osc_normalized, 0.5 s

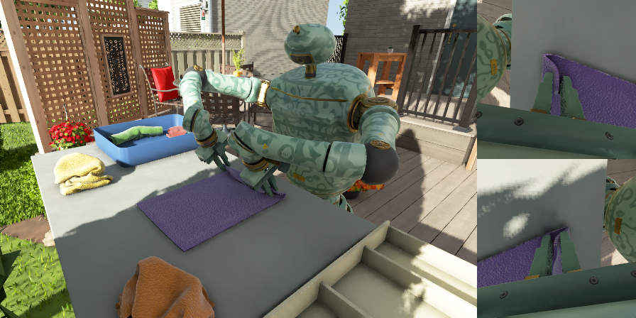R 460 -97 832, -51 -1 -86, -86 -9 51, 13. L 454 128 833, -51 -3 -86, 86 0 -51, 13. Base. Camera 975 620 1232, -58 -72 -39, -78 62 1

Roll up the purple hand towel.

[0.054, -0.002, 0.017, 0.002, -0.063, 0.002, 0.55, 0.052, 0.004, 0.016, 0.000, -0.064, 0.014, 0.55, 0.000, 0.000, 0.000]
